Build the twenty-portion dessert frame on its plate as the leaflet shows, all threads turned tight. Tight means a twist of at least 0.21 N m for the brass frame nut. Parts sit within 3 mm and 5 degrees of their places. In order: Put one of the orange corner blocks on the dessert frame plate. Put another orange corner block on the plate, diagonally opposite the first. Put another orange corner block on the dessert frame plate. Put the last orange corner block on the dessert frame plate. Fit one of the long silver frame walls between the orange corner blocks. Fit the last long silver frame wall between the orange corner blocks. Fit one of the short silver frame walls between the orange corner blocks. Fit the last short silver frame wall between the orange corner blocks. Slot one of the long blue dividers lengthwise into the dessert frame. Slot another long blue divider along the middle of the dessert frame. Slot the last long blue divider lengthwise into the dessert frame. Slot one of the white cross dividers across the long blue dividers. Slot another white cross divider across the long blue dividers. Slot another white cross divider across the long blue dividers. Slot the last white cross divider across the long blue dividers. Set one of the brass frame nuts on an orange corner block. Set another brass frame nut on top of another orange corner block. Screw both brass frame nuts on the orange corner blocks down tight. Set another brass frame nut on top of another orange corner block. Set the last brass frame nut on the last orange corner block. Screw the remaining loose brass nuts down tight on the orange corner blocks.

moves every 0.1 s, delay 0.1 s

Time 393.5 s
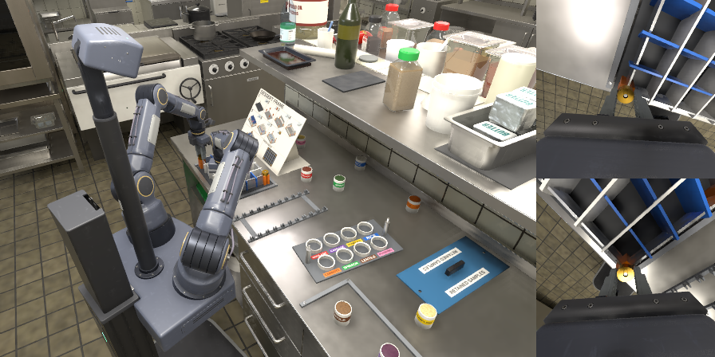C536 R452740563500600500596500471029e476649495 L418740621500600500554500416029e392636561

R500499499500558500500 L500499497500559500500
R500499499500558500500 L500499497499558501500
R500499499500558500500 L500499497499557501500
R500499499500557499500 L500499498499557500500
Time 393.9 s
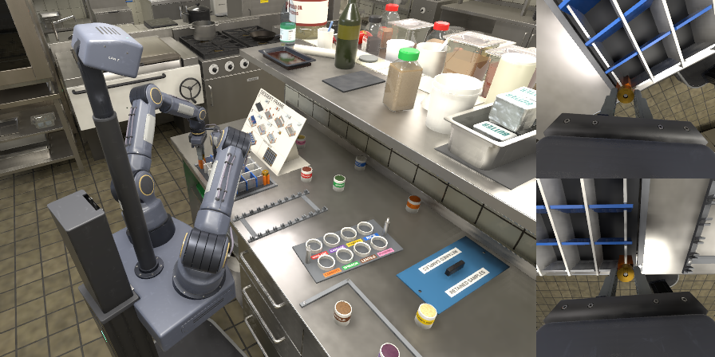C536 R452740563500600500538500408029e470646495 L418740621499600500469500405029e386638563

R500499499500558499500 L500499498499558500500
R500499499500557500500e488497500 L500499498499557500500
R500499499500557500500 L500499498500557500500
R500498499500554500510 L500499498500555500510
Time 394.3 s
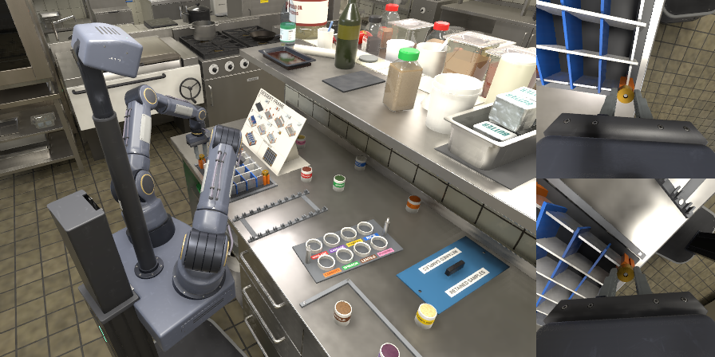C536 R452740563500600500453499412029e464644494 L418740621499600500407499463029e381640564

R500498499500535499509 L500499498499535500509
R500498499500512499500 L500499498499511500500
R500498499500480500500 L500499498500480500500
R500498499500454500500 L500499498501455500500
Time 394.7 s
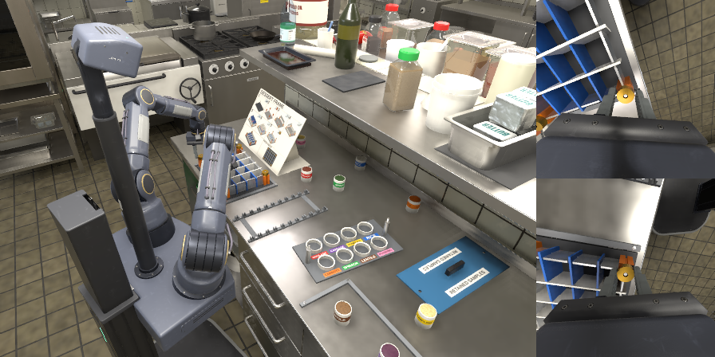C536 R452740563500600499438500421029e462644494 L418740621499600500402499480038e380641565

R500498499501443500500e518506501 L500498499501444500500
R500498499501443501500 L500498499500442500500
R500499498500443501500 L500499499500442500500
R500500498500442500500 L500499499501442500500
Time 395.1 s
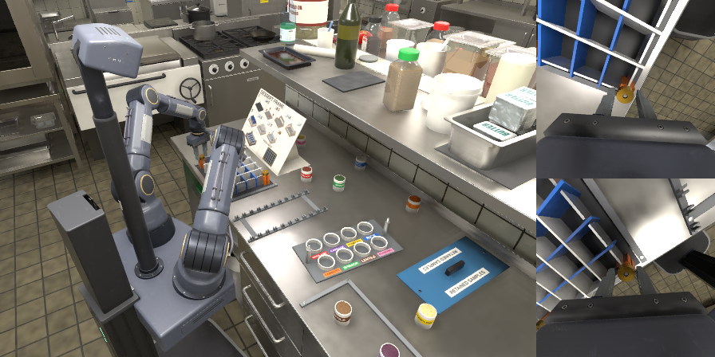C536 R452740563500600500520500402038e469646494 L418740621499600500452499412038e385639563

R500500498500442500500 L500499498501443500500
R500499498500441500500 L500498498500442500500
R500499498500442500500 L500498499500442500500
R500500498500443500500e514510502 L500499499500442500500
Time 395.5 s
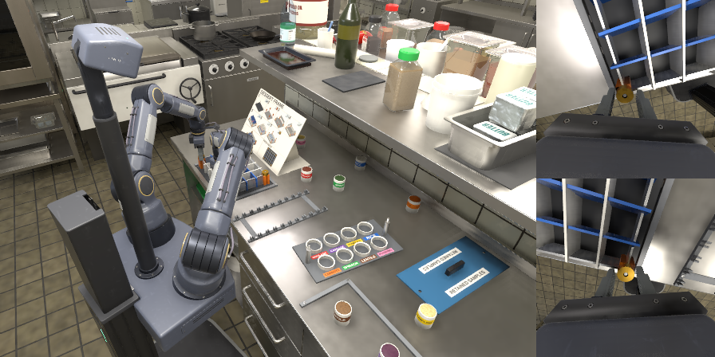C536 R452740563500600500588500453038e474648495 L418740621499600500536500407038e390637562

R500500499500442500500 L500499498500442500500
R501499499500442500500 L500499498501442500500
R500499498500443500500 L500499498501443500500
R500499498501442500500 L500499499500442500500
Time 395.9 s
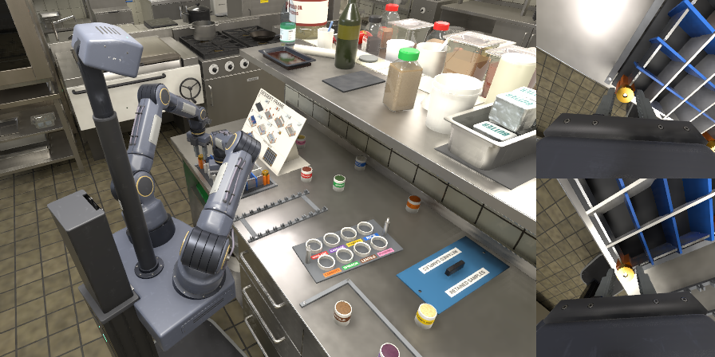C536 R452740563500600499592500538038e480652495 L418740621500600500595500469038e397635560

R500499499501443500500e512512501 L500499499500443500500
R500499499500442500500 L500499499500442500500
R500500498500443500500 L500499498500443500500
R499500498500443500500 L499499499501443500500
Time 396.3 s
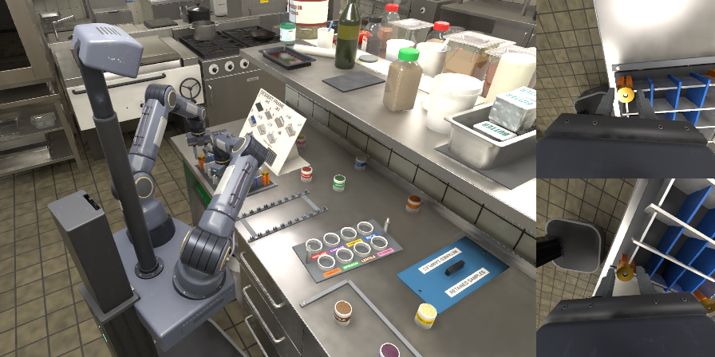C536 R452740563500600500529500596038e484656496 L418740621499600499584501554038e404636558

R500499498500443500500 L500499499501443500500
R500499499500443500500 L500498499500443500500
R500499499500443500500 L500499498500443500500
R500499499500441500500e508512500 L500499498501441500500
